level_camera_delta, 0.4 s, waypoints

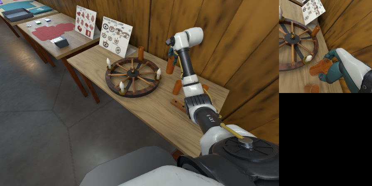R 211 440 623, 0 100 0, -13 0 99, 47, tips 16 15 124, 24 76 126, 6 76 125, -10 43 56, -22 42 50. Base. Camera 1503, 0 78 62, 100 0 0

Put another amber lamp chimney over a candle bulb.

R497504507499500500485t500512499i499495500m500494499r500500500l501500500 B501500500
